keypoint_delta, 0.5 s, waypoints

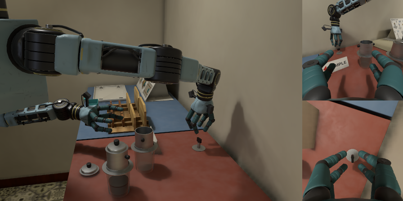R 189 408 883, -8 98 16, 89 0 46, 25, tips 18 -21 131, 19 21 131, -19 21 131, -19 -21 131. L -138 351 831, 96 8 -27, -27 7 -96, 88, tips 19 52 131, 19 -52 131, -19 -52 131, -19 52 131. Base. Camera 498, 0 32 95, 100 0 0

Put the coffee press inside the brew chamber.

R500503500499499501499499501t500500500i500500501m500500500r500500501 L549560422499481493502495502t500500500i500500500m500500500r500500500 B500500500
